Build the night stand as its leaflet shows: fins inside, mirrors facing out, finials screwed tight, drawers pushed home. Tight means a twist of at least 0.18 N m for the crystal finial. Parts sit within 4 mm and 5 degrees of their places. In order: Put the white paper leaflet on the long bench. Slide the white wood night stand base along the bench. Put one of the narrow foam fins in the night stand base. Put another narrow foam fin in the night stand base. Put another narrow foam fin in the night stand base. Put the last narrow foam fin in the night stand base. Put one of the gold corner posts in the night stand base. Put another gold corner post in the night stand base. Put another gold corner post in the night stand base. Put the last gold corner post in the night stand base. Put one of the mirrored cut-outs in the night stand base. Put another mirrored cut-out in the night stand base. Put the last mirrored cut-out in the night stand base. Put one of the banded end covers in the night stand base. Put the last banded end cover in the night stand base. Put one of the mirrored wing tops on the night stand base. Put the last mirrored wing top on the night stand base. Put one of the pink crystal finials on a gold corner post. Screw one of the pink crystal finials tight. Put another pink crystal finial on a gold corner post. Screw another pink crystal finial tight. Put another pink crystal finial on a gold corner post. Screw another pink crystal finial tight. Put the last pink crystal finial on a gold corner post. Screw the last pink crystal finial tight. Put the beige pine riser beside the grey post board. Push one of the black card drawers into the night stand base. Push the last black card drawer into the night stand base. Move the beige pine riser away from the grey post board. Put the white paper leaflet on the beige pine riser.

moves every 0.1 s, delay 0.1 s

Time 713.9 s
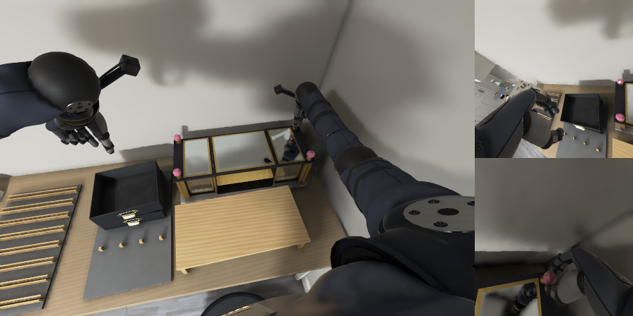C552 R563657420495600491547510587019t515529624i523565625m506561624r490543556l478542551e569601324 L426588329500600500582500443029t515475624i524432625m507431625r490460566l479461560e384540264 E475552

Rt500498500i500501500m500501500
Rt501497500i500503500m500503500
Rt502497500i500504500m500504500
Rt501492500i500508500m500509501r500499502l500499501
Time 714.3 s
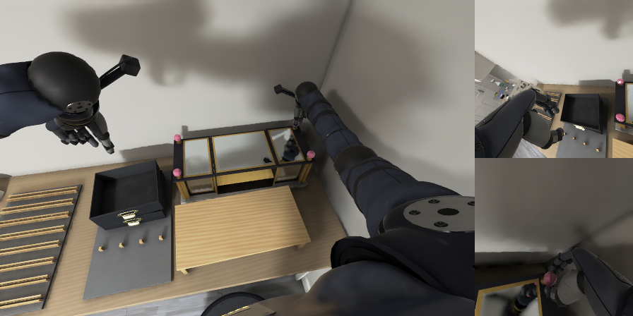C552 R563657420495600491548510587027t514525624i523568625m506565624r490543556l478542551e568601323 L426588329500600500582500443029t515475624i524432625m507431625r490460566l479461560e384540264 E475552

Rt501493500i500506500m500510501r500498506l501497503
Rm500507501r500499504l501498505
Rt500499500r500499503
Rr500499505l500500502
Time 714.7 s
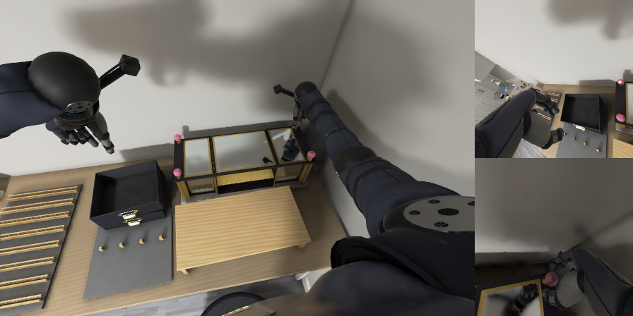C552 R562657420495599491548510587041t515519624i523574625m506574625r490541561l479539555e568601324 L426589329500600500582500443029t515475624i524432625m507431625r490460566l479461560e384540264 E475552

R500496500l500501503
R500490500r500501503
R500481500r500500502l500500502
R500474499r500500501
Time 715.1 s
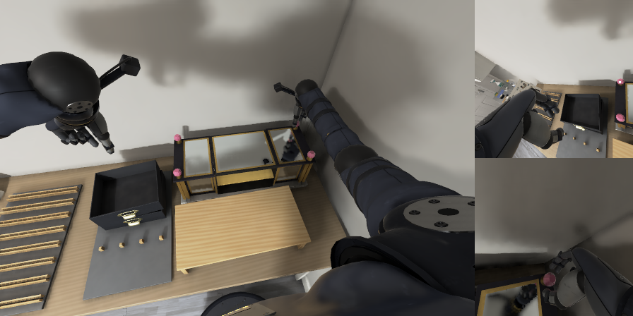C552 R562653420495599491548510587040t515519624i523574625m506574625r490540565l478540558e569600323 L426589329500600500582500443029t515475624i524432625m507431625r490460566l479461560e384540264 E475552

R500473499l500500501
R500478500l501500501
R500486500
R500494500
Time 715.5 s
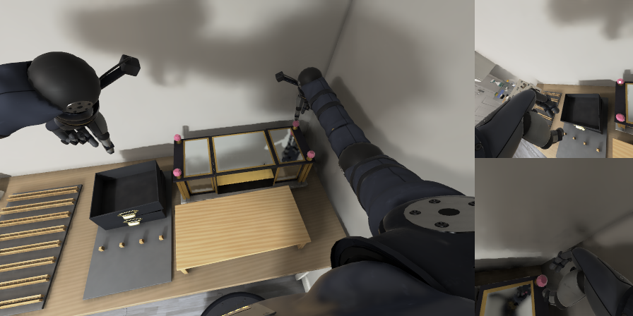C552 R562643420495600492548510587040t515519624i523574625m506574625r490540566l479539559e571599324 L426588329500600500582500443029t515475624i524432625m507431625r490460566l479461560e384540264 E475552

hold
hold
R494497497500496499500
R486494493500492499500
